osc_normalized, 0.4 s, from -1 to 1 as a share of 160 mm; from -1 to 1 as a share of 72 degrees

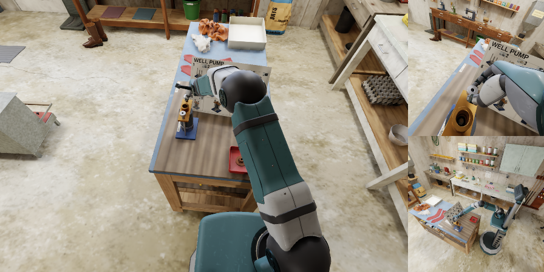R 719 335 212, 4 42 -91, 100 -8 1, 11, tips 13 29 124, 16 64 125, 6 45 63. Base. Head 6 56. Camera 10 179 925, 56 6 -83, 10 -100 0

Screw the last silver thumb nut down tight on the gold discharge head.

[-0.011, -0.013, -0.006, 0.297, -0.070, -0.194, 1.00, 0.000, 0.000, 0.000, 0.000, 0.000, 0.000, 0.000, 0.000, 0.000, 0.000, 0.000, 0.000, 0.000, 0.000]
